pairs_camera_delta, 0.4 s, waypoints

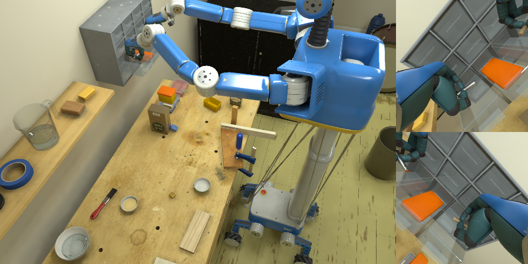R -231 -485 1642, -16 63 76, -96 -27 2, 0, tips 18 35 106, 19 52 108, 7 44 65. L -300 -343 1516, -16 62 77, 88 44 -17, 0, tips 18 -33 106, 19 -51 108, 6 -45 63. Base. Camera 1436, -2 -66 -75

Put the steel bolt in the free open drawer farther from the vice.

R: position x=-5 y=+34 z=+43 rotation rx=-1.2 ry=+4.5 rz=-3.4 thumb thumb_x=+0 thumb_y=+3 thumb_z=-1 index index_x=+1 index_y=-5 index_z=-3 middle middle_x=+0 middle_y=+0 middle_z=+0 | L: position x=-5 y=+35 z=+41 rotation rx=-2.8 ry=+3.8 rz=-3.2 grip=-1 thumb thumb_x=+0 thumb_y=-2 thumb_z=-1 index index_x=+2 index_y=+8 index_z=-5 middle middle_x=+0 middle_y=+0 middle_z=+1 | base forward=+0 left=+0 turn_left=+0.0
